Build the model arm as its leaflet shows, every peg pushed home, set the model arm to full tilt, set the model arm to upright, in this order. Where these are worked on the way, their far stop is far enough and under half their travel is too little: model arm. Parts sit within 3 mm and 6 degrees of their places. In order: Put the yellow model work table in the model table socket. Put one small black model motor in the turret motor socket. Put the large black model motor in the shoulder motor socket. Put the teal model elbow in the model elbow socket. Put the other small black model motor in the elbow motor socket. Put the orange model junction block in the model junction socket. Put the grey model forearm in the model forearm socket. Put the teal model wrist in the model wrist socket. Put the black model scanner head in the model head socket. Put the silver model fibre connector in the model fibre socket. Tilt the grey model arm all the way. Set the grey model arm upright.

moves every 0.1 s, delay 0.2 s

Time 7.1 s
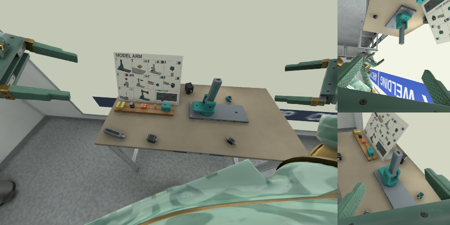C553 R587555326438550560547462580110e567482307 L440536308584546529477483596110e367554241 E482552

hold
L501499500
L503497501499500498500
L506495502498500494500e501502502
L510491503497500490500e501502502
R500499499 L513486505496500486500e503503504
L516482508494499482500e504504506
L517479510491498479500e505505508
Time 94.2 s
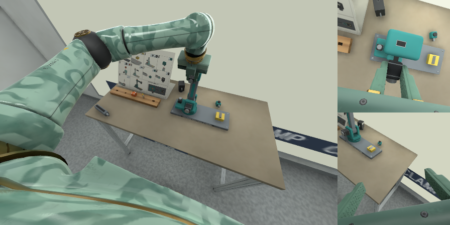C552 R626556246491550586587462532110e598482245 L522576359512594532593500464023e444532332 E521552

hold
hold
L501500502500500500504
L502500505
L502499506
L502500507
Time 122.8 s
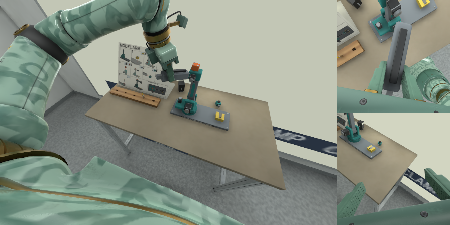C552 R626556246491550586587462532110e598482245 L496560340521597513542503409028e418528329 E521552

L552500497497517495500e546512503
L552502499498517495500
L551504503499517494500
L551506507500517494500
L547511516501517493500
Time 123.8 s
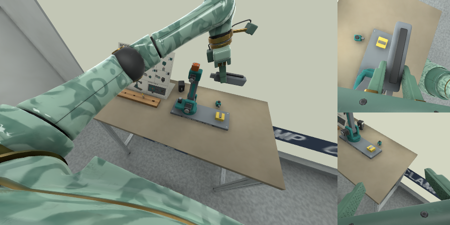C552 R626556246491550586587462532110e598482245 L549566345536592486475495403028e468540326 E521552

L487511519503502498500
L490505509
L494502503
hold
hold
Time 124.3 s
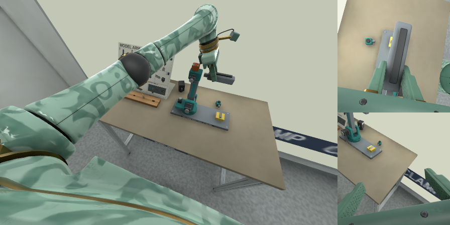C552 R626556246491550586587462532110e598482245 L548576360541590484464500407028e470543325 E521552

hold
L499501499499500500504
L499502497499500501500
L498502498499500501500
L497501499
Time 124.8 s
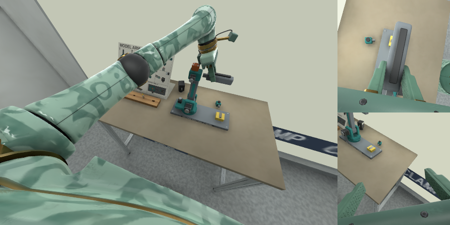C552 R626556246491550586587462532110e598482245 L547577360540590484464499407027e469543325 E521552

L495500501
L495499502
L495499501
L496499501
L497500501
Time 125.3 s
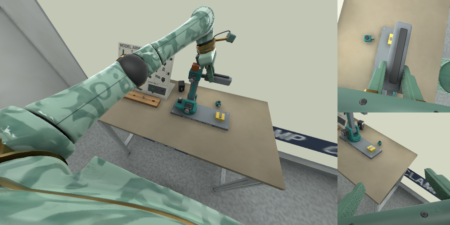C552 R626556246491550586587462532110e598482245 L545577360540590483464499407027e468544325 E521552

L497499501
hold
hold
hold
L497499501
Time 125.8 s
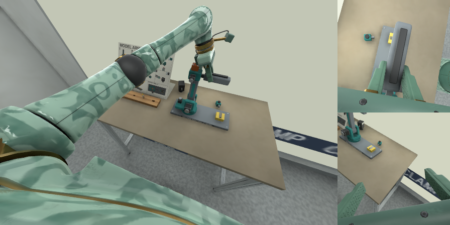C552 R626556246491550586587462532110e598482245 L544577360540590483464499407027e467544326 E521552

L494499502
L493499503
L493499503
L493499503
L493499503
L492499503
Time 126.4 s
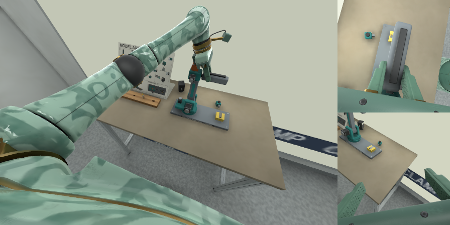C552 R626556246491550586587462532110e598482245 L542577361540590483464499407027e465545326 E521552

L490499504
L489499505500500501500
L488500505
hold
hold
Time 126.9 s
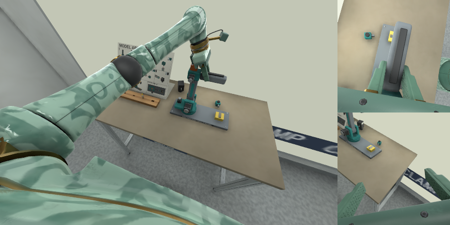C552 R626556246490550586587462532110e597482245 L540577362541590482463498407027e462545327 E521552

L489499505
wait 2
L493499503
L497499502
L498499501
L499499501
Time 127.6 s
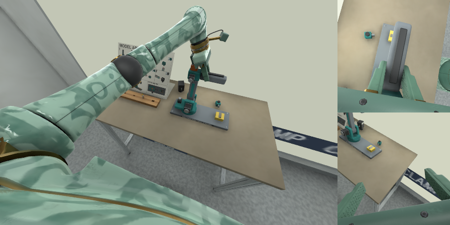C552 R626556246490550586587462532110e597482245 L540577362541590483464498407027e463545327 E521552

L500499500
hold
L501499500
hold
hold
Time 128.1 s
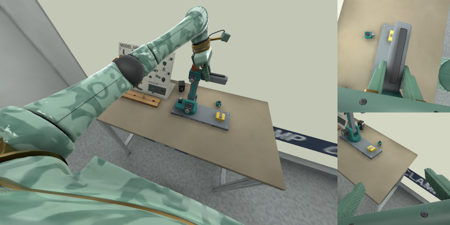C552 R626556246491550586587462532110e598482245 L542577361540590483464498407027e465545326 E521552

hold
L501499500500500500525
hold
hold
hold
hold
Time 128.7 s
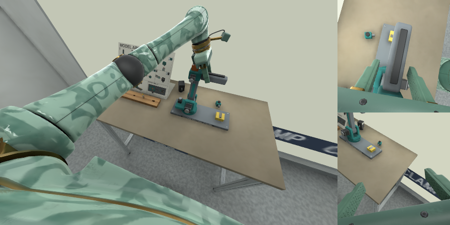C552 R626556246491550586587462532110e598482245 L542577361540590483464498407052e465545326 E521552

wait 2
L498495500
L495490501
L492483503
L490477504500500501500
L487469504500497501500
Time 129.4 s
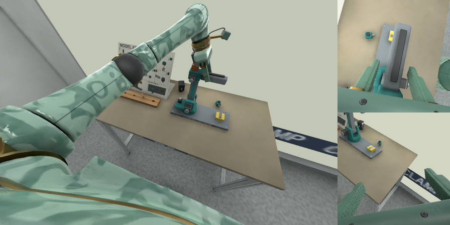C552 R626556246491550586587462532110e598482245 L541575362540590483464498407052e464544327 E521552

L486464504500494502500
L488461504500490504500
L490460503501485505500
L492462503502482505500
L491465504503482505500
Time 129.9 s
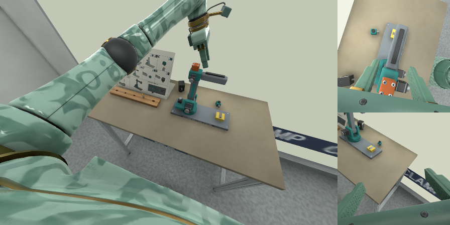C552 R626556246491550586587462532110e598482245 L535558364538591486472497404052e462533328 E521552

L485472507504483504500
L476479510505483503500
L470485512505483503500
L467490512505482502500
L466493512506482501500
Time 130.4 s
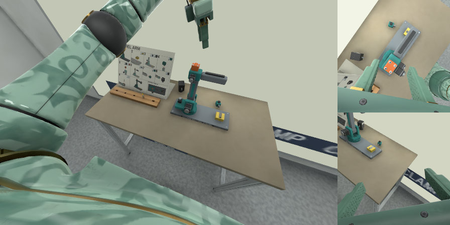C552 R626556246491550586587462532110e598482245 L529542368533594503503502400052e456522329 E521552

L465495512505483501500
L464496512504483501500
L463497513504482500500
L462498513504482499500
L461498513503482498500
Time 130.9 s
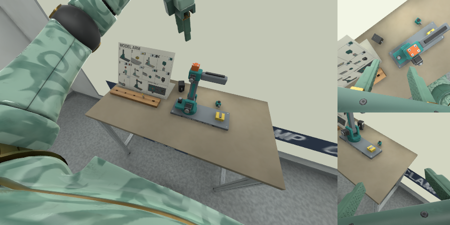C552 R626556246490550586587462532110e598482245 L508538375525594524539513409052e439520330 E521552

L459499513501482498500
L457500513500482498500
L457500513499481498500
L456499513498481498500
L456499512497482498500
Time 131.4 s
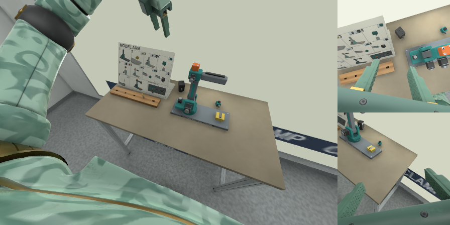C552 R626556246491550586587462532110e598482245 L487537383517592536568515428052e423520329 E521552

L455500512497482498500
L455499513498482498500
L455499513499482498500
L455501513499481498500
L456502513500481497500
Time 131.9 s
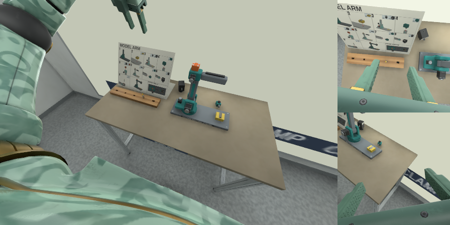C552 R626556246491550586587462532110e598482245 L465537389509593536588510453052e411519325 E521552

L457503513501482497500
L458506513503482498500
L460511512504482498500
L463515511504483497500
L470521510504486497500
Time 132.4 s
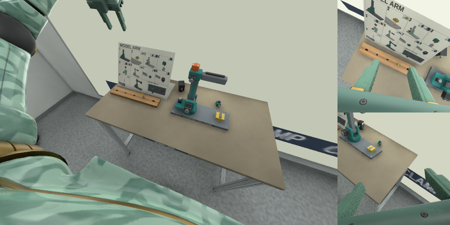C552 R626556246491550586587462532110e598482245 L438539397500592539599505490052e403521322 E521552

L478526507504490498500
L489520503503494499500
L496512501
hold
hold
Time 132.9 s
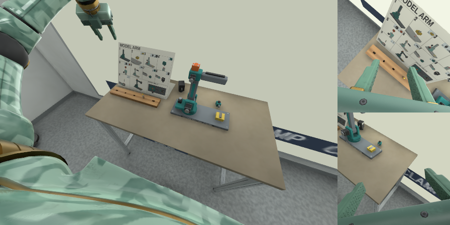C552 R626556246491550586587462532110e598482245 L424549402494590543599501512052e395527318 E521552

hold
L500500499
B500496499
B501490497
B502483495
B502476493
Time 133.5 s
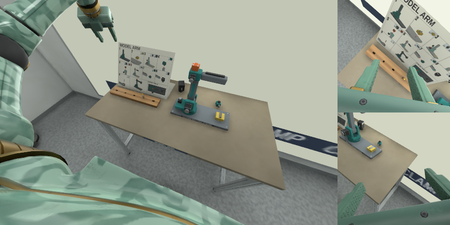C552 R626555246491551586587462532110e599482245 L424552402494590544599500513052e395528318 E521552

B503470492
B504464490
B504458488
B504453487
B505449486
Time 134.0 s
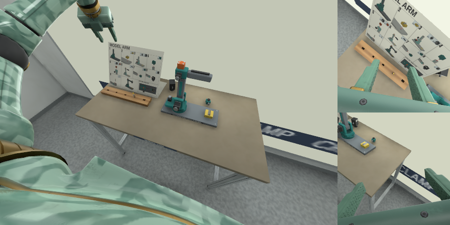C552 R626555246491551586587462532110e599482245 L424552402494590544599500513052e395528318 E521552

B505444484
B505441483
B506438483
B506437482
B506437482
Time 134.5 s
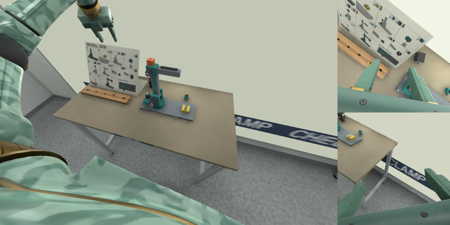C552 R626556246491551586587462532110e598482245 L424552402494590544599500513052e395528318 E521552

B506436482
B505437483
B505440483
B506442483
B505445485
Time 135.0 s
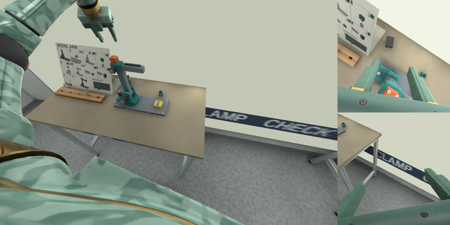C552 R626556246491550586587462532110e598482245 L423551402493590544599501513052e394528318 E521552

B504449486
B504454487
B504459488
B504465490
B503471492
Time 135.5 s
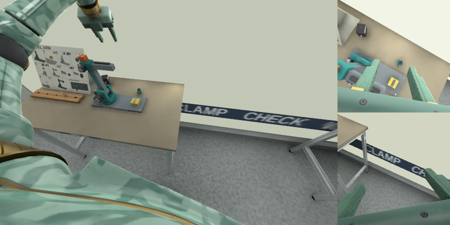C552 R626556246490550586587462532110e598482245 L423551402493590544599501513052e395528318 E521552

B502478494
B502485496
B501492498
hold
hold
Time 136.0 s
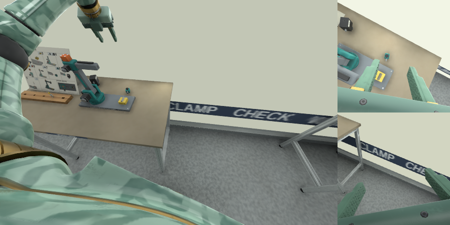C552 R626556246490550586587462532110e598482245 L423551402493589544599501513052e394528318 E521552

hold
hold
hold
L499503496
L498507491
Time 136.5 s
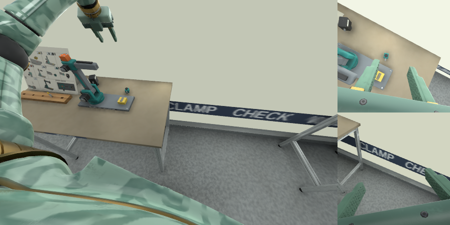C552 R626556246491550586587462532110e598482245 L424551402494590544599501513052e395528318 E521552

L496515481
L495524472
L494531466
L493534461
L493536459
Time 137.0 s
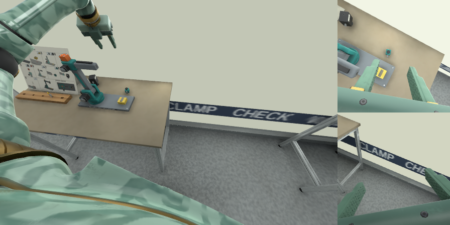C552 R626556246491550586587462532110e598482245 L422558395493589545599501514052e387531312 E521552

L493536459
L493537459498499500500
L493538460
L494541465
L494544471498500500500
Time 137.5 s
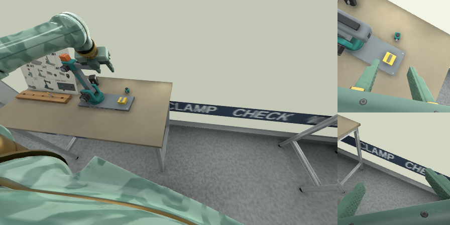C552 R626556246491550586587462532110e598482245 L418577373493589544599501514052e373535296 E521552

L496547487
L499547504
L502541524501500499500
L504532539
L505525547501500499500
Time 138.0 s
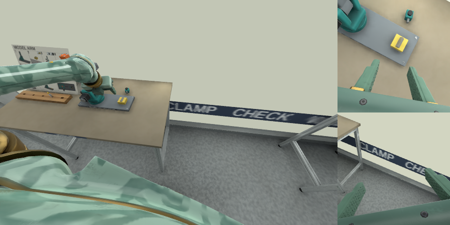C552 R626556246491550586587462532110e598482245 L416599362492590543599502515052e369537290 E521552

L505521550e526513533
L505520550
L505520549
L503521543
L502518535
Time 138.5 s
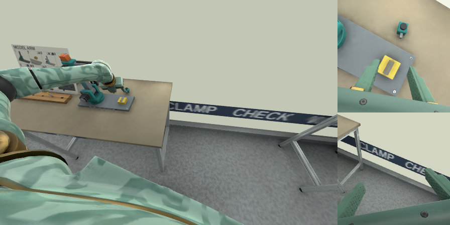C552 R626556246491550586587462532110e598482245 L418617387493590543599500515052e382545307 E521552

L501513523
L500507512
L500502505
L500500502500500499500
L500499501
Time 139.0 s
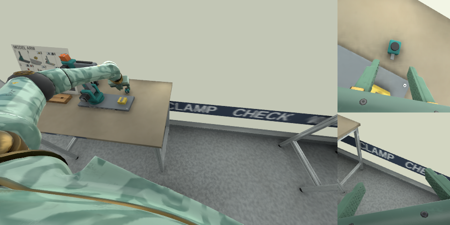C552 R626556246491551586587462532110e598482245 L419626402493590543599501515052e395551316 E521552

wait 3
L500499500
hold
hold
L499502503
L497507507
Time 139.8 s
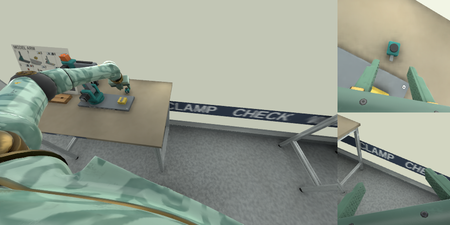C552 R626556246491550586587462532110e598482245 L419626403494590543599500515052e396552316 E521552

L495515514500500501500
L494521520
L495521520
L496518517
L497514513
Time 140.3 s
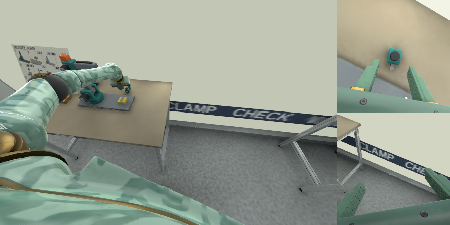C552 R626556246491550586587462532110e598482245 L417633409493590543599501514052e404556320 E521552

L498511509501499501500
L499507507
L499504504e534505505
L500502501e521502503
L500502499500500500500e508501501
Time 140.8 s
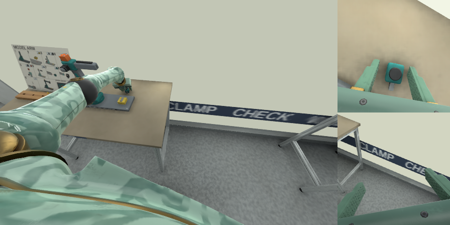C552 R626556246491550586587462532110e598482245 L415640415492590543599501515052e423563324 E521552

hold
hold
L500499500500500500496
hold
hold
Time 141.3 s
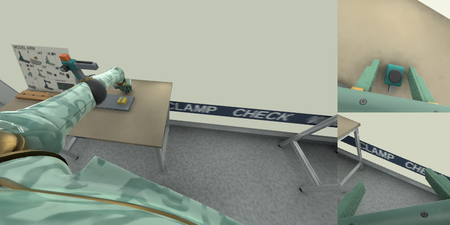C552 R626556246491550586587462532110e598482245 L415641415493590543599501515052e428563325 E521552

hold
hold
L500499500500500500496
hold
L500499500500500500496
hold
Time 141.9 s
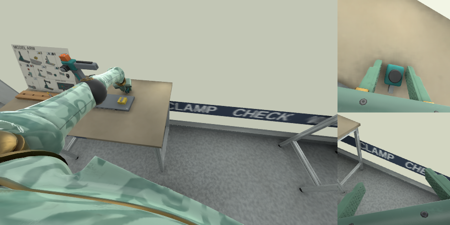C552 R626556246491550586587462532110e598482245 L415641415493590543599501515044e428563325 E521552

L500500499500500500496
hold
hold
L500499500500500500496
hold
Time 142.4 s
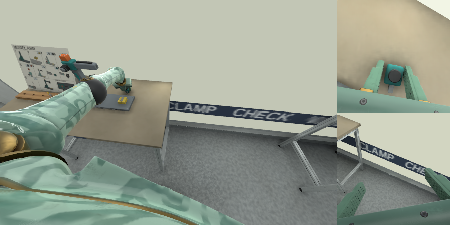C552 R626556246491550586587462532110e598482245 L416641415493590543599501515036e428563325 E521552

L500499500500500500497
hold
L500500500500500500496
hold
L500500499500500500496
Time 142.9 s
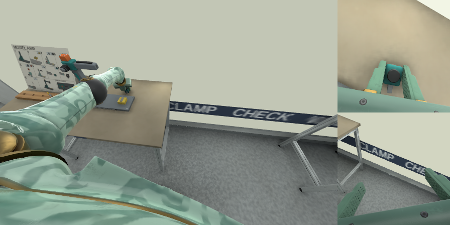C552 R626556246491550586587462532110e598482245 L415641415492590543599501515029e428563325 E521552

hold
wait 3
L500496501e494498500
L501490502500501499500e485494500
L506481501499503499500e469488498
L512474497498506499500e462484497
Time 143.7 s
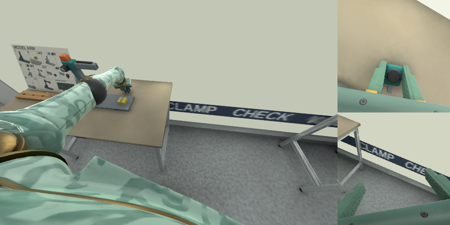C552 R626556246491550586587462532110e598482245 L416640416492590543599501515027e427563325 E521552

L520474488496511499500e462483494
L528477479495515498500e465484492
L532482473495518499500e470487491
L531486471495519499500
L529489469494519500500
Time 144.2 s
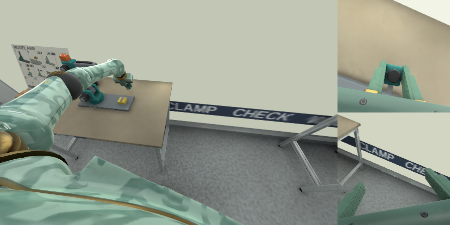C552 R626556246491550586587462532110e598482245 L424629412500592539600500500027e409555323 E521552

L528490468494519500500
L528490467495519500500
L528489467496519499500
L531486468496519499500
L535484468496519498500
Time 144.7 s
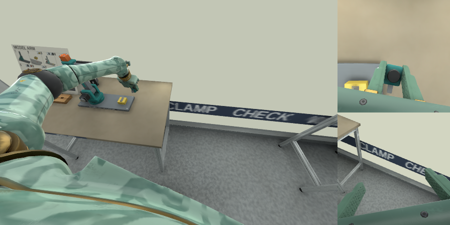C552 R626556246491550586587462532110e598482245 L440623395512595529594498465027e399551319 E521552

L539481470497520498500
L543477471498520497500e503492504
L545475472499518496500e506491506
L544474474499517496500
L544472476500517496500
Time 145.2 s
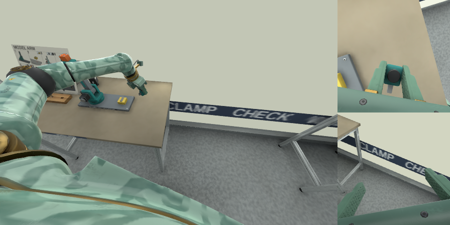C552 R626556246491550586587462532110e598482245 L460613379524596518575493435027e397548318 E521552

L544471476500517496500
L544469476501516497500
L543468477501515497500
L541468477501514496500
L540468476501514496500
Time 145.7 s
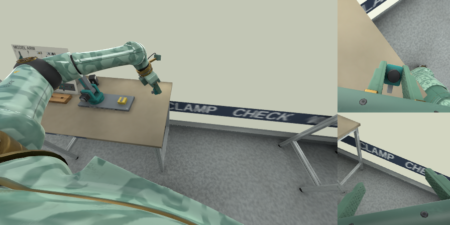C552 R626556246491550586587462532110e598482245 L484598365534594509551489415027e403544322 E521552

L539468476502513497500
L538467475503513498500
L537467474502513498500
L535467473502513498500
L534467471503513498500
